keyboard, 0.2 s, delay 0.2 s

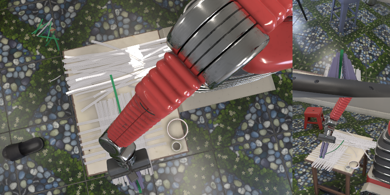R -23 844 -213, 20 73 -65, -96 0 -29, 11. Camera 978, 0 99 12, 100 0 0

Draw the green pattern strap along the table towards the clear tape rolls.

> a1 f37 w6 x1
